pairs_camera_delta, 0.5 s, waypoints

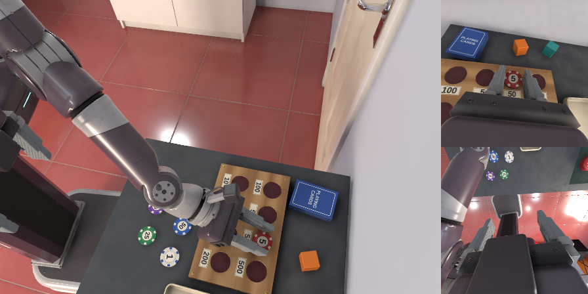R -263 52 423, 7 53 85, -13 85 -52, 94. L 81 179 629, 82 49 28, -32 81 -48, 38. Camera 1466, -7 -53 -85

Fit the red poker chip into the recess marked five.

R: position x=-1 y=+0 z=+0 rotation rx=-0.1 ry=+0.1 rz=-0.1 | L: position x=+14 y=-48 z=+16 rotation rx=+0.0 ry=-0.1 rz=+0.0 grip=-3
